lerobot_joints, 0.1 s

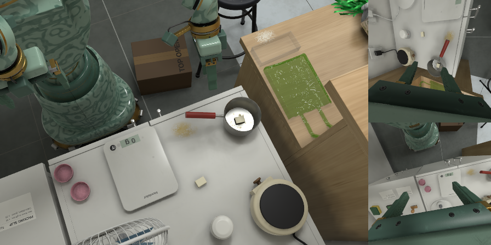R joints 140 7 -89 86 -94 119 -139, 411 28 344, 0 0 -100, 0 100 0, 110. L joints 18 132 -9 119 133 -48 112, 482 406 259, 49 -6 -87, -85 19 -49, 59. Torso joints 235. Camera 798 202 997, -30 13 -95, 39 92 1
{"right_j1.pos": 139.6, "right_j2.pos": 6.9, "right_j3.pos": -89.5, "right_j4.pos": 86.5, "right_j5.pos": -93.8, "right_j6.pos": 119.3, "right_j7.pos": -138.5, "right_grip.pos": 100, "left_j1.pos": 18.0, "left_j2.pos": 132.3, "left_j3.pos": -8.6, "left_j4.pos": 119.0, "left_j5.pos": 132.8, "left_j6.pos": -47.8, "left_j7.pos": 111.7, "left_grip.pos": 54, "t1.pos": 234.8}

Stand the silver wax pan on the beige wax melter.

{"right_j1.pos": 141.3, "right_j2.pos": 7.1, "right_j3.pos": -89.7, "right_j4.pos": 87.2, "right_j5.pos": -92.8, "right_j6.pos": 118.7, "right_j7.pos": -137.8, "right_grip.pos": 100, "left_j1.pos": 20.2, "left_j2.pos": 132.7, "left_j3.pos": -9.5, "left_j4.pos": 119.8, "left_j5.pos": 133.2, "left_j6.pos": -47.7, "left_j7.pos": 111.5, "left_grip.pos": 54, "t1.pos": 218.0}
